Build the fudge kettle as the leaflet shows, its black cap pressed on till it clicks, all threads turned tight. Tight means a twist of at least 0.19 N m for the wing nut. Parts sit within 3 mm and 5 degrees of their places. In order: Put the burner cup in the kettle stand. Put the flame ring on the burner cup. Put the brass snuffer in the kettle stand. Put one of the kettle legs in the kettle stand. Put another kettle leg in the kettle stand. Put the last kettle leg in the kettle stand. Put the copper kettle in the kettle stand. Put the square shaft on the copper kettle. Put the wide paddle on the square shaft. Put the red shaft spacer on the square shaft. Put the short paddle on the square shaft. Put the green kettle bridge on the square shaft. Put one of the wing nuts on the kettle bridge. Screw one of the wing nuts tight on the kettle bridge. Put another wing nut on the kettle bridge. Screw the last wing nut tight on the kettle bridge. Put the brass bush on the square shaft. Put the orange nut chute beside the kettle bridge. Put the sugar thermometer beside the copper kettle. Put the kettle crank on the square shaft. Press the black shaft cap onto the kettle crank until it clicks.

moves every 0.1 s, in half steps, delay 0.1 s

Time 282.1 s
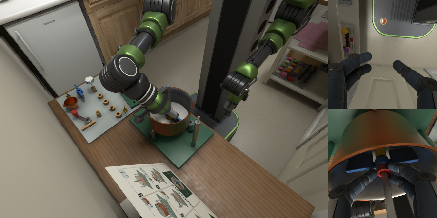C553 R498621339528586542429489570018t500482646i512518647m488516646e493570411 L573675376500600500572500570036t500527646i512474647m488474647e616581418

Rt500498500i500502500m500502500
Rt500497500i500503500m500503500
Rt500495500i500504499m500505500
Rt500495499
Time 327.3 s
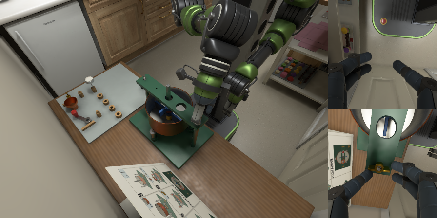C553 R521602319500600501549499587032t500475646i512524647m488523646e518574414 L573675376500600500572500570036t500527646i512474647m488474647e616581418

R482500547499492498500
R500498550500492500500t500501499
R519498544500492500500
R533500535500492500500t500502499
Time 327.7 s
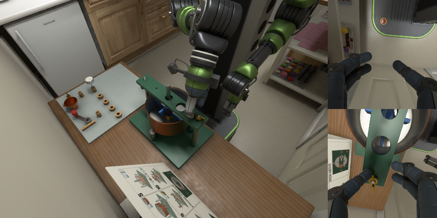C553 R518602326500600500545500589033t500473646i512524647m488523646e515578420 L573675376500600500572500570036t500527646i512474647m488474647e616581418

R543500516500492500500t500502499
R545500501500492500500t500503500
R539498481500492500500
R530498467500492500500t500502500
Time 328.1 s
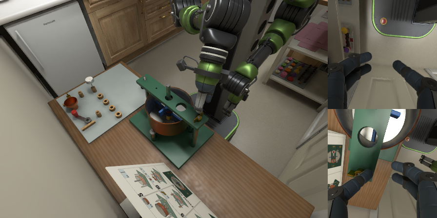C553 R525602329500600500541500591031t500475645i512524647m488523646e517579423 L573675376500600500572500570036t500527646i512474647m488474647e616581418

R512500458
R495502457
R477502467
R465500477t500498501
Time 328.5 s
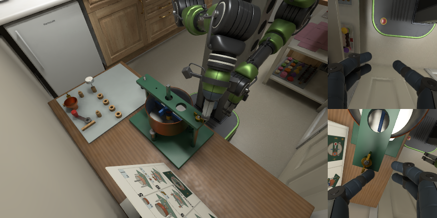C553 R527602322500600501538499592028t500479645i512524647m488523646e518576418 L573675376500600500572500570036t500527646i512474647m488474647e616581418

R462500495t500495502
R464498507t500492502
R472498510t500492502
Rt500492502
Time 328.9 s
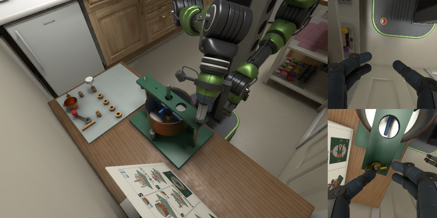C553 R523602320501600500537499593027t500479645i512524647m488523646e517575417 L574675376500600500572500570036t500527646i512474647m488474647e616581418

Rt500492501
Rt500492501
Rt500491501
hold
